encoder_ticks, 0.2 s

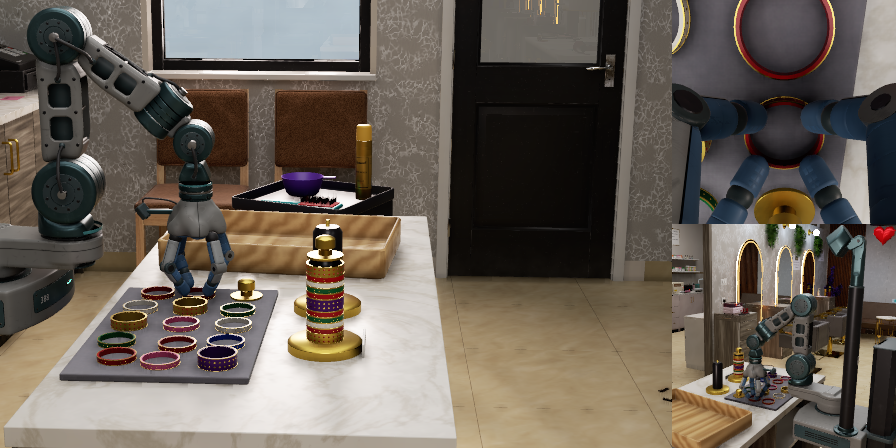R joints 0 -11 -8 145 0 43 -40, 443 41 924, 0 0 -100, 63 78 0, 40, tips 0 -29 155, 30 0 155, 0 30 155, -29 0 155. Torso joints 592. Base. Camera 983 -1840 1494, -15 96 -23, 99 15 0
2053,1921,1953,3695,2046,2542,1594,40,0,-29,155,30,0,155,0,30,155,-29,0,155,592,0,0,2048

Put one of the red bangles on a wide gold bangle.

2055,1921,1945,3694,2045,2552,1591,25,0,-26,154,22,0,153,0,22,153,-22,0,153,592,0,0,2048
